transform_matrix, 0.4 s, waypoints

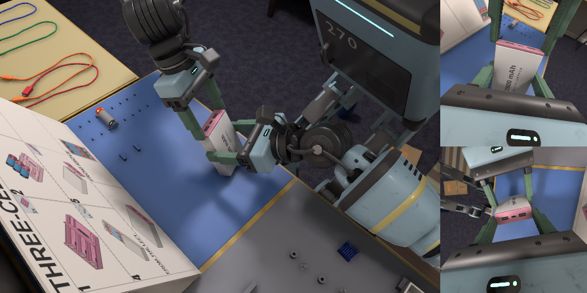R 488 -27 113, -23 42 -88, 87 49 1, 73. L 473 0 63, 44 -76 -48, -87 -50 0, 74. Camera 731 326 595, -37 -48 -80, -82 57 4
right matrix: -0.433 0.872 -0.227 0.488 0.766 0.489 0.417 -0.027 0.474 0.006 -0.880 0.113; gripper: 0.073
left matrix: 0.242 -0.866 0.438 0.473 -0.414 -0.501 -0.760 0.000 0.878 0.003 -0.480 0.063; gripper: 0.074

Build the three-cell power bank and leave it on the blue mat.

right matrix: -0.433 0.873 -0.225 0.489 0.768 0.487 0.415 -0.030 0.472 0.007 -0.882 0.117; gripper: 0.064
left matrix: 0.224 -0.869 0.441 0.473 -0.412 -0.494 -0.766 -0.001 0.883 -0.010 -0.468 0.064; gripper: 0.066
